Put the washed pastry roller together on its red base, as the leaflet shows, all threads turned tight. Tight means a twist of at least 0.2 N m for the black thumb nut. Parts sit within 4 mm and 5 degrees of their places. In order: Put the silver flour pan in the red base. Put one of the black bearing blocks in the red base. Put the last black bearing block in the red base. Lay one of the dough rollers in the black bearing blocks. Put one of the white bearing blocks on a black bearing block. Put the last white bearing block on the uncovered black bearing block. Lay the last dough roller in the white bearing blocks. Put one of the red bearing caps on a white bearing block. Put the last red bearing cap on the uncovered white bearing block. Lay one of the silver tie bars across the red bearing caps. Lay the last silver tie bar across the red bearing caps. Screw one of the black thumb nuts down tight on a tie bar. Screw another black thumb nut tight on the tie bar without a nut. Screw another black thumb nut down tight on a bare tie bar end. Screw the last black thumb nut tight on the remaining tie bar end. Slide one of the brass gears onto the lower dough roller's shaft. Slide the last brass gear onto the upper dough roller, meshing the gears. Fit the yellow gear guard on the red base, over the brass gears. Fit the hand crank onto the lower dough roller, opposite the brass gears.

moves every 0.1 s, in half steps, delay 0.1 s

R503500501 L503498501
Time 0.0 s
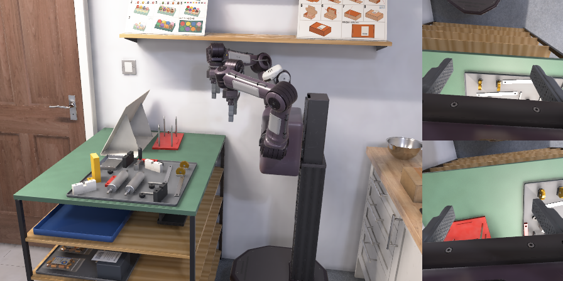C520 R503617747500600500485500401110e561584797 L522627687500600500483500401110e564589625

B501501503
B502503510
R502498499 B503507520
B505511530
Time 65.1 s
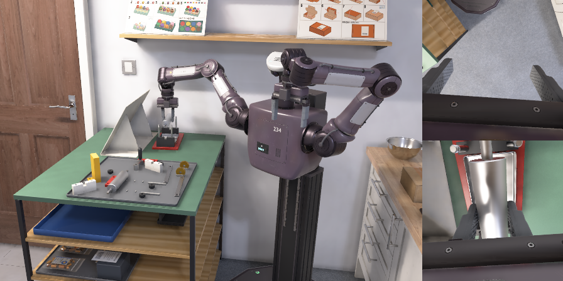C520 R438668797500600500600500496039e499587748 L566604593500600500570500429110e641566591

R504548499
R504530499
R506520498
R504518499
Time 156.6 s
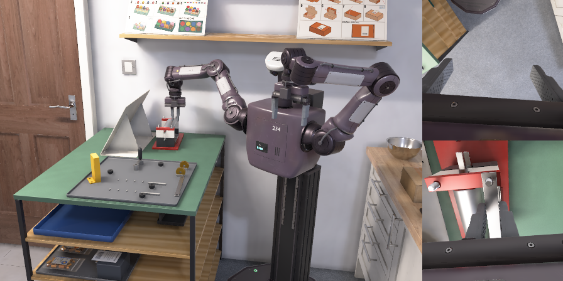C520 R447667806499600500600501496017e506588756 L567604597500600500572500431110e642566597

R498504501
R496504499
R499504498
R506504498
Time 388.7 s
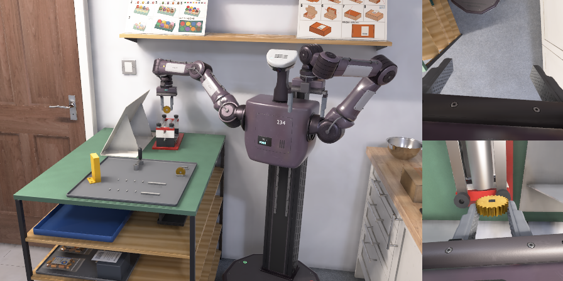C520 R434655817500600497400500503039e485589759 L586604622500600500588500453110e659566643

R503498509
R502500525
R500504544
R502508556
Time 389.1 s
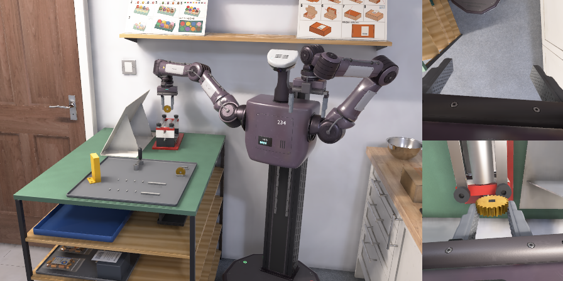C520 R435655821500600497400500503039e483591759 L587604621500600500588500453110e659566643

R504522549
R503538535
R504558518
R501572504
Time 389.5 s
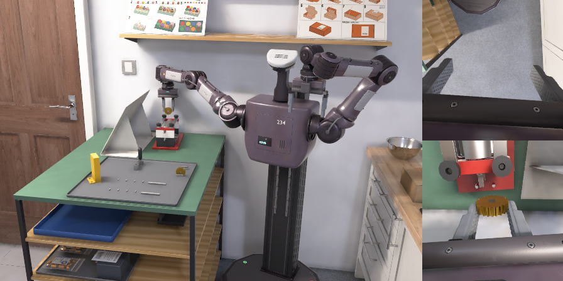C520 R435662831500600497400500503039e478601762 L587604622500600500588500453110e659566643

R502568499
R502554499
R504536499 L502500499
R504520499
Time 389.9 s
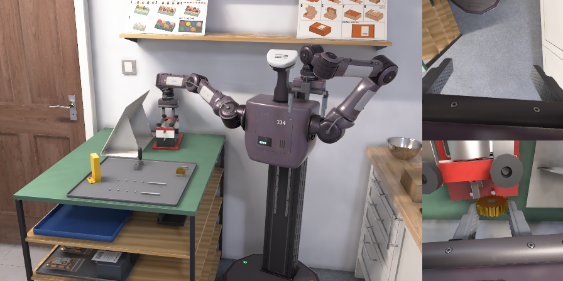C520 R435677831500600497400500503039e480606765 L587604622500600500588500453110e659566643

R502506499
R501500497
hold
hold
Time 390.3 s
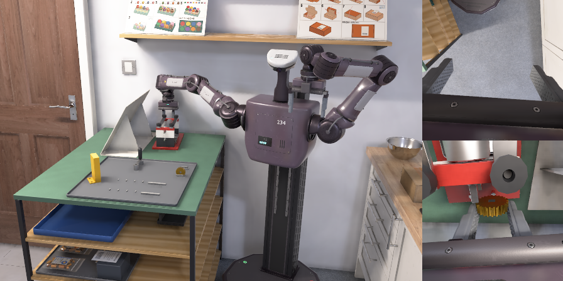C520 R435679831500600497400500503039e480607766 L587604622500600500588500453110e659566643

hold
hold
R502496499
hold
R501496497
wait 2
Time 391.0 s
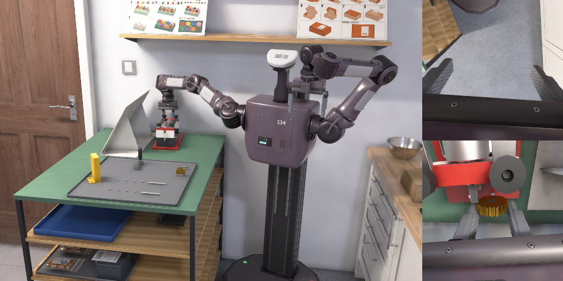C520 R434678831500600497400500503039e480607766 L587604622500600500588500453110e659566643

hold
R510506499
R516516499
R522522497498502501500
R525522494
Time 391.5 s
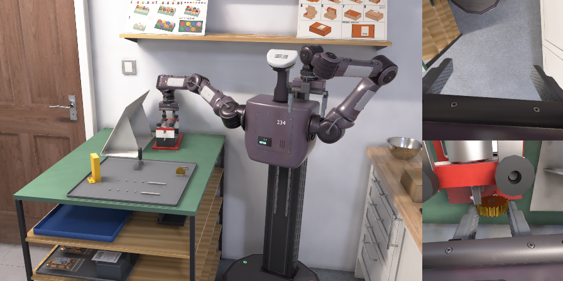C520 R436680831500600497400500503039e482607767 L587604621500600500588500453110e659566643

R517514488
R506504481
R502500480499500498500
R503498484
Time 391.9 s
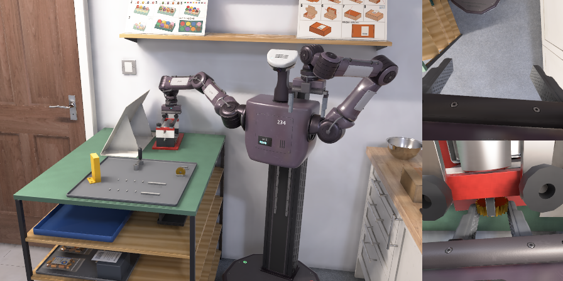C520 R439684828499600496400499504039e487606770 L587604622500600500588500453110e659566643

R501498489
hold
hold
R503498497
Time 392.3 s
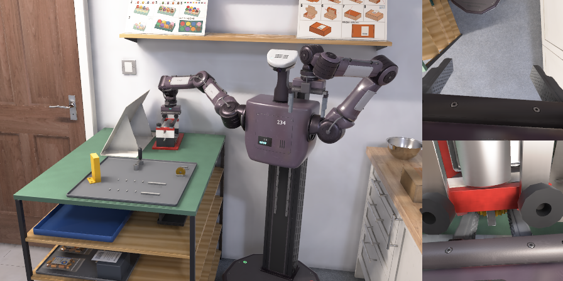C520 R439684826500600496400500504039e488605770 L587604622500600500588500453110e659566643

R502498493501500502510
hold
hold
hold
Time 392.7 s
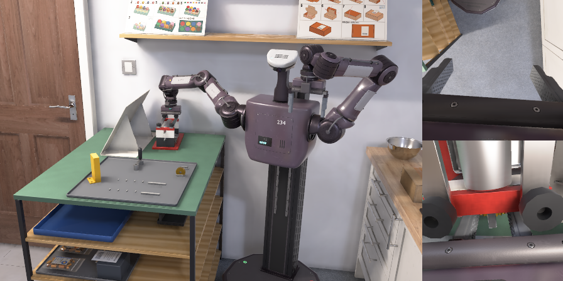C520 R439684826500600496400500504039e490604771 L587604622500600500588500453110e659566643

hold
R502494499
R504492499
hold
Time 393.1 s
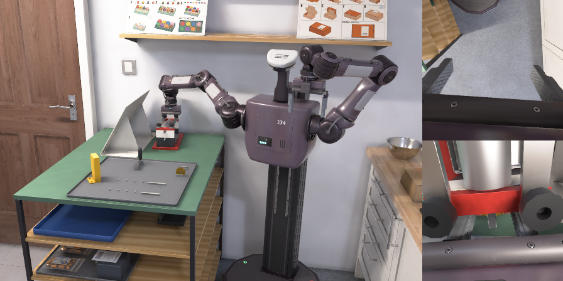C520 R439684826500600496400500504049e490604771 L587604622500600500588500453110e659566643

R502496499
R502498499500500500460
R502498499500500500460
R501498497500500500460
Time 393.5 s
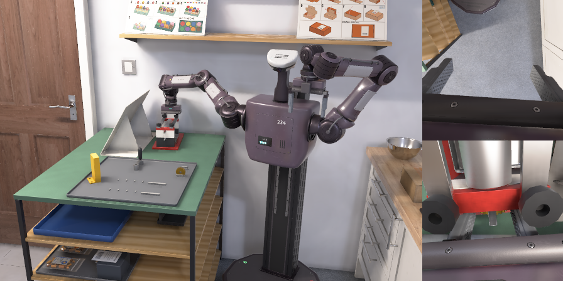C520 R439683826500600496400500504049e490604771 L587604622500600500588500453110e659566643

hold
R502498499500500500460
R502498499500500500490
R502498499500500500490
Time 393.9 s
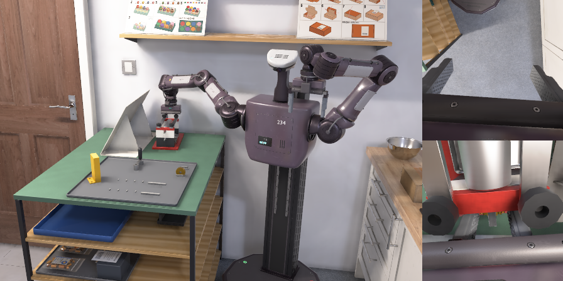C520 R439683825500600496400500504039e490604771 L587604622500600500588500453110e659566643

R503498495500500500490
R501498491
R502498487
R502498487
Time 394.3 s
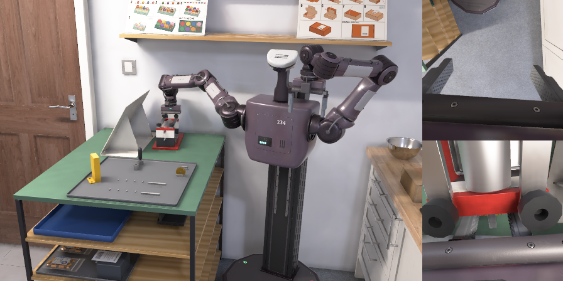C520 R439683825500600496400500504039e490603771 L587604622500600500588500453110e659566643

hold
hold
hold
R502498499500500500513
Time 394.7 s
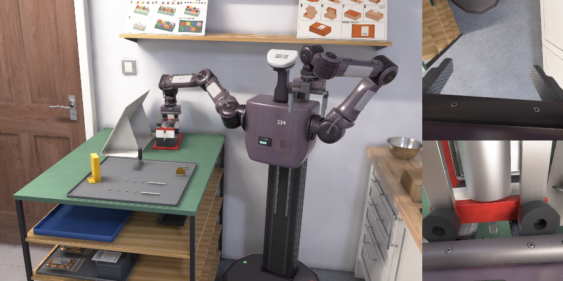C520 R439683823500600496400500504039e492603771 L587604622500600500588500453110e659566643

hold
hold
hold
hold
hold
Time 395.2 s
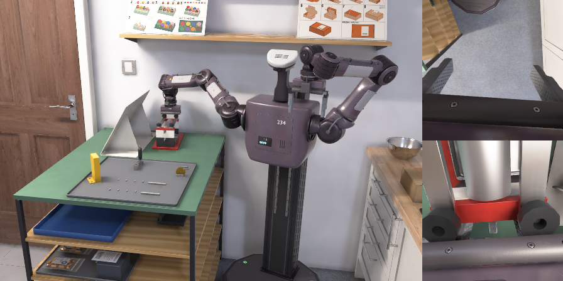C520 R439683823500600496400500504052e492603771 L587604622500600500588500453110e659566643

R503492501
R503482503
R503462509
R503436516
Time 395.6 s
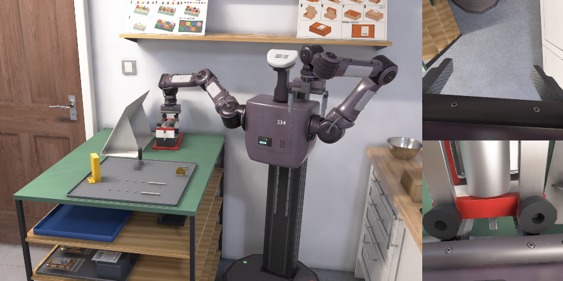C520 R439681824500600496400500504052e491602770 L587604622500600500588500453110e659566643

R499420515500498500500
R492414509500492500500
R487422494501482502500
R482436479501472502500
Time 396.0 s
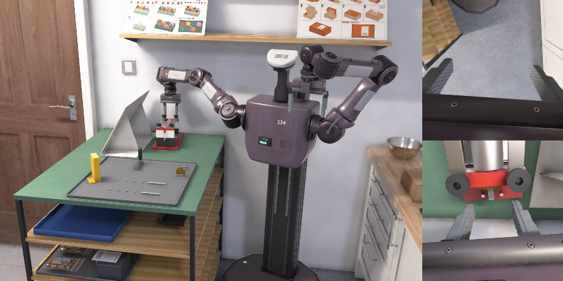C520 R438665827500600496400500501052e482599764 L587604622500600500588500453110e659566643

R479450463501460502500
R474464448501450502500
R473476437501444502505
R473486433500442500500
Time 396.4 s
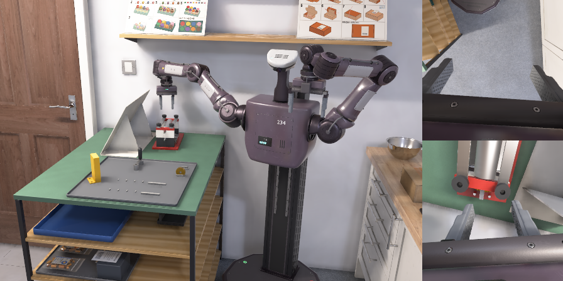C520 R433654819500600497404499472052e482591758 L587604622500600500588500453110e659566643

R476494430501440502500
R478500429501440502500
R480502429501440502500e528466484
R482506428501440502500
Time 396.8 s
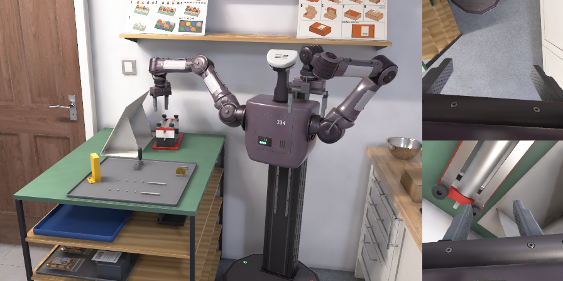C520 R427652804500600498427499432057e488582754 L587604621500600500588500453110e659566643

R485508425500440500500
R487510424500442500500
R491514423501442502500e520494508
R494514420501440502500e518508523
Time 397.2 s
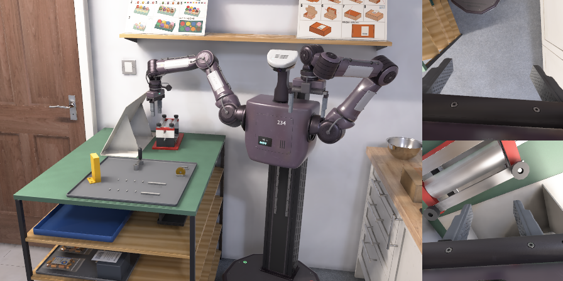C520 R423655787500600499465500406057e493576751 L587604621500600500588500453110e659566643

R496514419500440500500e513516525
R500516418500442500500e507514521
R503518417500442500500e508512516
R507516415500440500500e504508511
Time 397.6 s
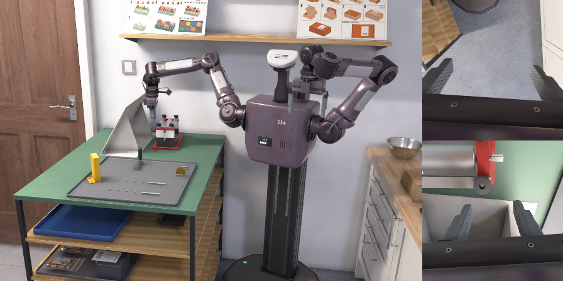C520 R421658768500600500511500401057e496578756 L587604621500600500588500453110e659566643

R512516410500440500500e502504506
R517516408501440497500e499502503
R521518406501440497500e497500499
R524520403500442500500e496498495
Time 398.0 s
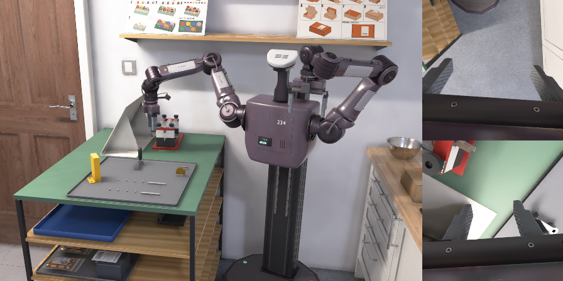C520 R424662748500600502555501416057e497579758 L587604621500600500588500453110e659566643

R530520401500444500500
R535518404499446498500e484510503
R540518404499450498500e476522510
R542520406499454498500e472520503
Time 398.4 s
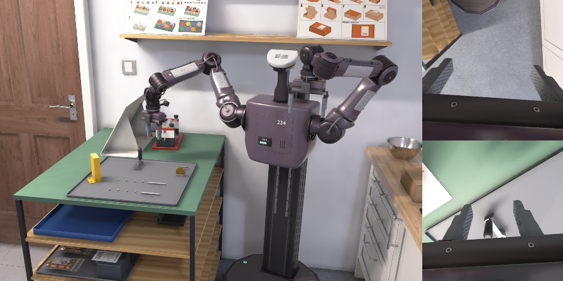C520 R430667726500600503586501448057e495580757 L587604621500600500588500453110e659566643

R548520406499460498500
R553520408500466500500
R557520413500472500500
R563520418499480498500e464508481
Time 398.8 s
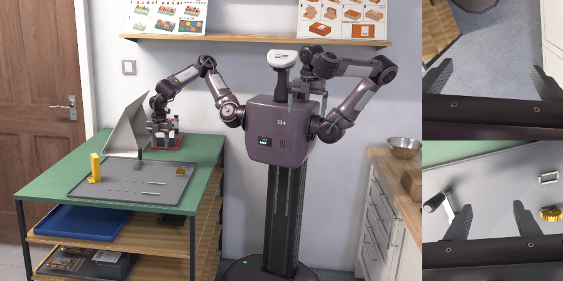C520 R440672705500600503597501478057e489583757 L587604621500600500588500453110e659566643

R567520424499490498500e467502477
R571520434e466508480
R569520447e468514486
R562516464e475514489
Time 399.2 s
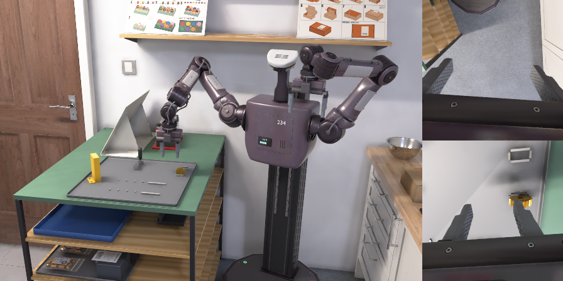C520 R454677688500600504599501487057e481585752 L587604621500600500588500453110e659566643

R548510480
R532506489
R518504496
hold
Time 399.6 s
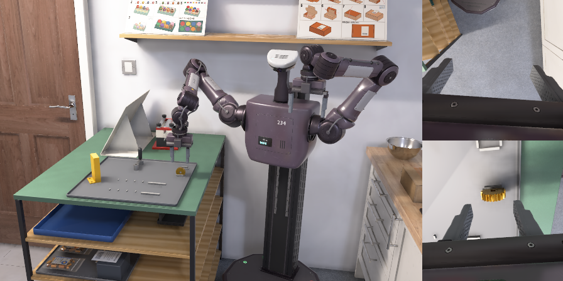C520 R465680682500600504599500487057e477587750 L587604621500600500588500453110e659566643

hold
hold
hold
hold
R501498504
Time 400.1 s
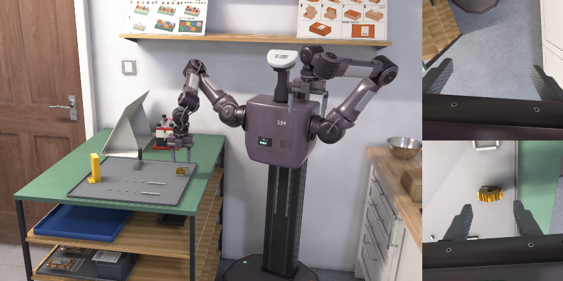C520 R465680682500600503599500487057e477587750 L587604621500600500588500453110e659566643

hold
hold
hold
R499506498500498500500
R499516496498496501500
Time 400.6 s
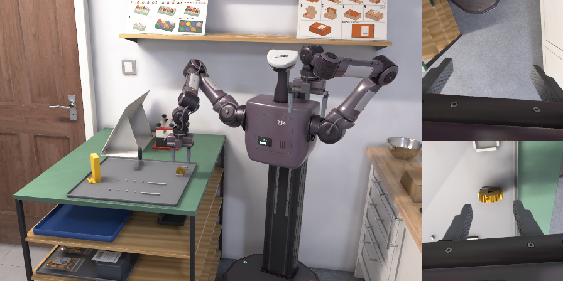C520 R465680683500600503599500487057e477587751 L587604621500600500588500453110e659566643

R499530496498496501500
R499538498500496500500
R500538500
R501534502
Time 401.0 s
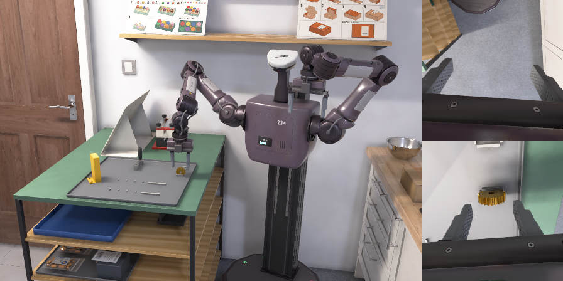C520 R465686682501600503599500490057e474589749 L587604621500600500588500453110e659566643

R501524504
R503514501499500503460
R503508501498500501460
R503504501500500500460
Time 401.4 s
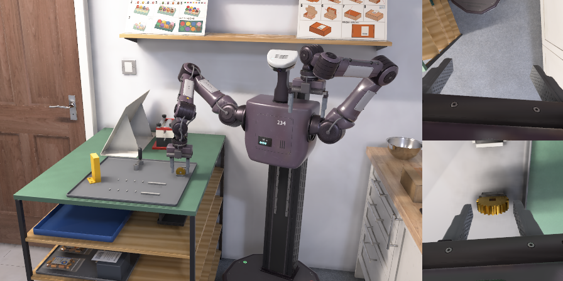C520 R465693682500600503600500490057e471592747 L587604621500600500588500453110e659566643

hold
R503500501
R503500501500500500460
R503500501500500500490
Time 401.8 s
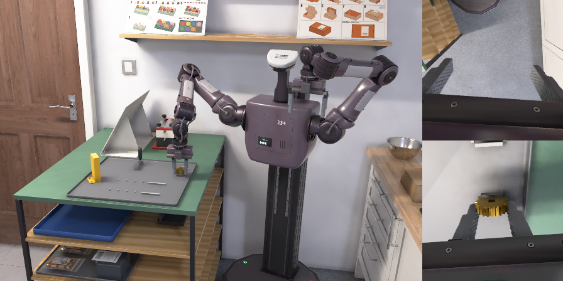C520 R464693682500600503600500490039e470592747 L587604621500600500588500453110e659566643

R503500501500500500490
R503500501500500500490
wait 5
R503488501
R501474504
R496458508500504500500
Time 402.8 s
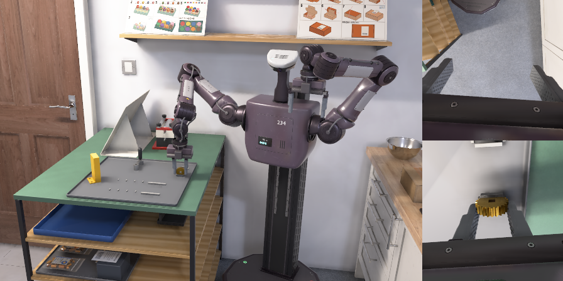C520 R465692682500600503600500490039e471592747 L587605621500600500588500453110e659566643

R490446514500512500500
R473438532499526503500
R458438552499540503500
R450442565500550500500e563476531
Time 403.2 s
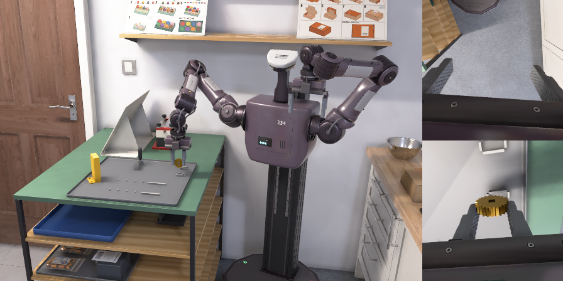C520 R461681686500600502598501480039e479588753 L587604621500600500588500453110e659566643

R447452573500556500500e556480523
R445460575501558502500e547486520
R448464579501556502500e539490514
R453468579501556502500e533492510
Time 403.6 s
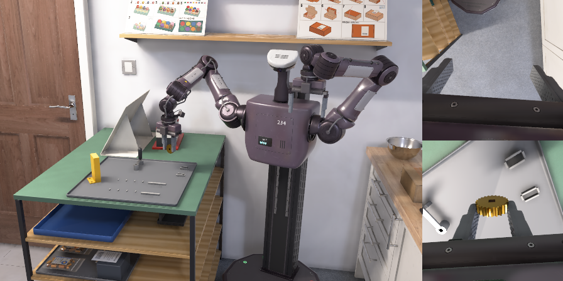C520 R449671701500600501581500442039e492584759 L587604621500600500588500453110e659566643

R455472580501558502500e526494508
R457474580499558503500e520494504
R458476582501558502500
R462476582501558502500
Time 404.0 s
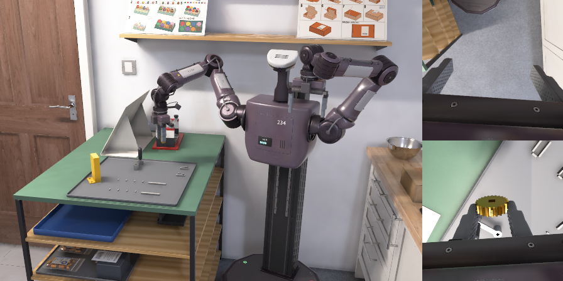C520 R438665719500600500548500412039e498582761 L587604621500600500588500453110e659566643

R467478583500556500500
R470478586500556500500
R472480587501558502500
R477480588501558502500
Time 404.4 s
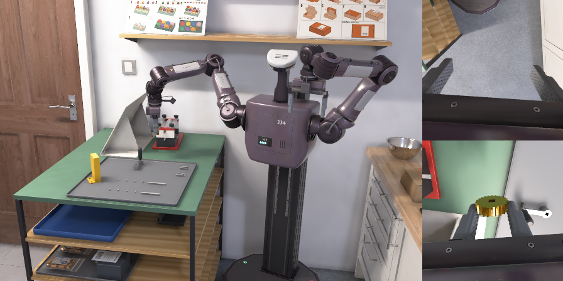C520 R429660738501600500505500400039e500582761 L587604621500600500588500453110e659566643

R481480589500556500500
R487482593500558500500
R491484594500558500500e493494492
R497484596500558500500e492484482
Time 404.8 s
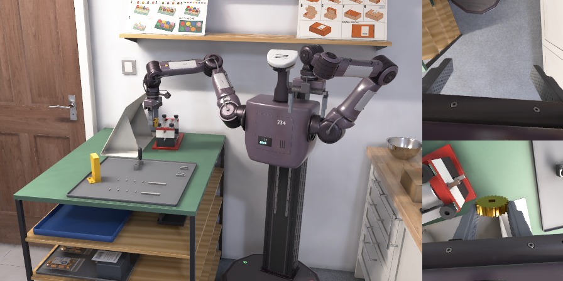C520 R424656758500600499461499408039e499582761 L587604621500600500588500453110e659566643

R499482597500556500500e487480475
R502484601500556500500e480484471
R507486603500558500500e475494477
R514490603500556500500
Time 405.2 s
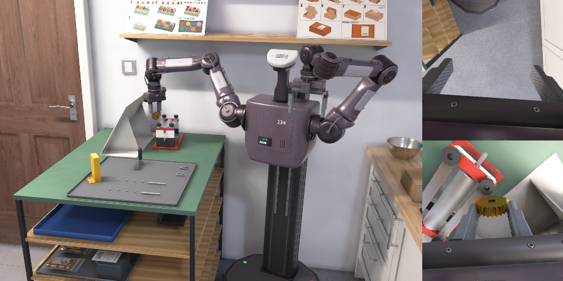C520 R424653780501600498425499434039e495579756 L587604621500600500588500453110e659566643

R519492606500554500500
R523498606500552500500
R529502604500550500500e454538503
R536508600500546500500e461542509
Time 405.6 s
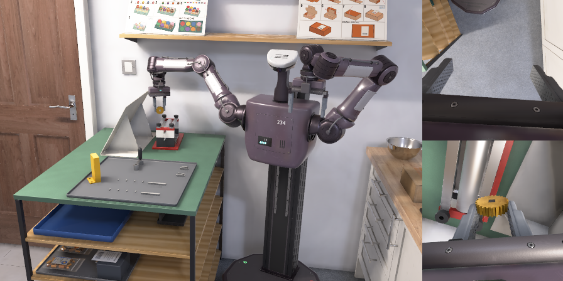C520 R427652803500600497404499471039e487584756 L587604621500600500588500453110e659566643

R542512593502538499500
R545522578502526499500
R546532561500516500500
R543536540500508500500
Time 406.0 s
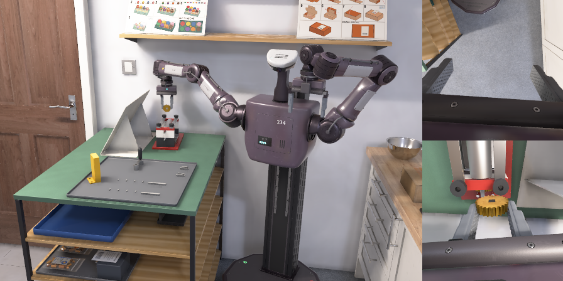C520 R435656824500600497400500500039e481593759 L587604622500600500588500453110e659566643

R538538525
R529528511
R518516502
R508506499
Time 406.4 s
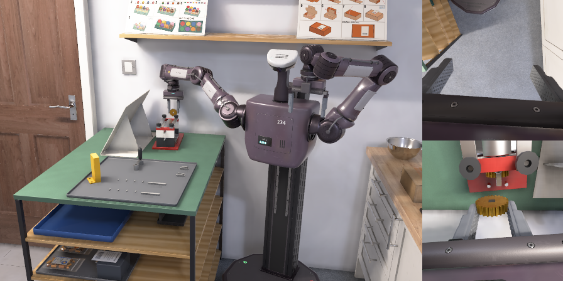C520 R443664830499600497400500504039e486597765 L587604622500600500588500453110e659566643

R503502497
hold
hold
hold
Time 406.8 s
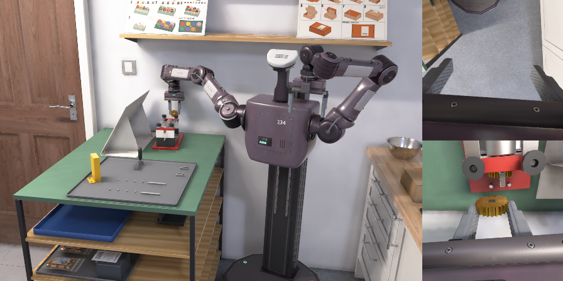C520 R444665830500600497400500504039e487597765 L587604622500600500588500453110e659566643

hold
R503496497
hold
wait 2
R498506501
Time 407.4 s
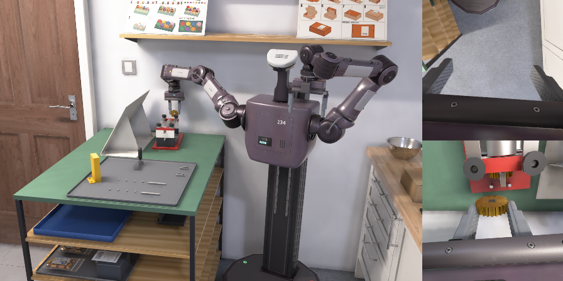C520 R444664830500600497400500504039e487596765 L587604622500600500588500453110e659566643

R494516500
R487528500
R484534501
R485530499
